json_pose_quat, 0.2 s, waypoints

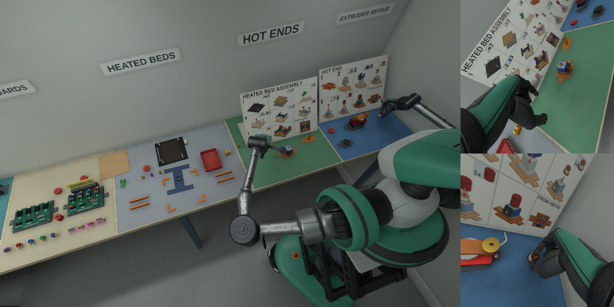R 526 -478 69, 1 0 -100, 87 -49 1, 7, tips 15 31 124, 16 61 125, 6 44 70, -10 40 62, -21 39 56. L 471 265 131, 0 0 -100, -77 63 0, 28, tips 15 -17 124, 15 -77 125, 7 -43 75, -10 -40 66, -21 -40 59. Base. Camera -86 590 1061, 54 -15 -83, -31 -95 -3
{"right": {"position": [0.526, -0.478, 0.069], "rotation": [0.001, 0.864, 0.504, 0.003], "gripper": 0.007, "thumb": [0.015, 0.031, 0.124], "index": [0.016, 0.061, 0.125], "middle": [0.006, 0.044, 0.070], "ring": [-0.010, 0.040, 0.062], "little": [-0.021, 0.039, 0.056]}, "left": {"position": [0.471, 0.265, 0.131], "rotation": [0.002, -0.428, 0.904, 0.001], "gripper": 0.028, "thumb": [0.015, -0.017, 0.124], "index": [0.015, -0.077, 0.125], "middle": [0.007, -0.043, 0.075], "ring": [-0.010, -0.040, 0.066], "little": [-0.021, -0.040, 0.059]}, "base": [0.000, 0.000, 0.000]}

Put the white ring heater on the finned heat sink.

{"right": {"position": [0.525, -0.455, 0.113], "rotation": [0.001, 0.851, 0.525, 0.003], "gripper": 0.000, "thumb": [0.017, 0.046, 0.119], "index": [0.018, 0.047, 0.120], "middle": [0.006, 0.044, 0.067], "ring": [-0.010, 0.040, 0.059], "little": [-0.020, 0.039, 0.054]}, "left": {"position": [0.471, 0.266, 0.131], "gripper": 0.029}}
